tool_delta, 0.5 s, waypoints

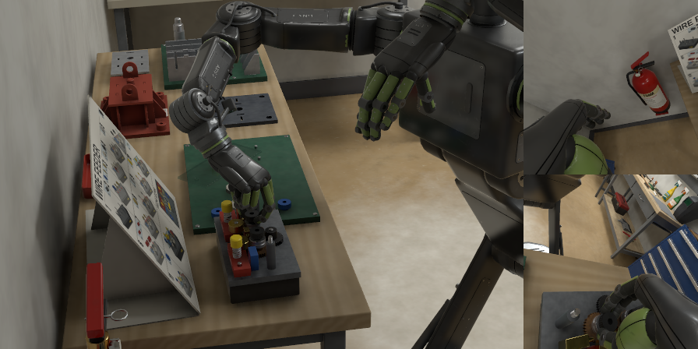R -52 802 1344, -1 100 -1, 89 1 -46, 17, tips 16 31 124, 24 63 125, 6 64 125, -9 41 57, -21 41 52. L 168 488 1066, 0 100 0, 85 0 53, 96, tips 15 12 123, 21 -106 124, 4 -106 125, -13 -107 122, -28 -104 102. Base. Camera 1766, -2 47 88, 100 4 0

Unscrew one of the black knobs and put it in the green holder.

R498500500499499368485t500516495i498493498m500493497r500500500l500500500 L500500500500500500500 B500499500
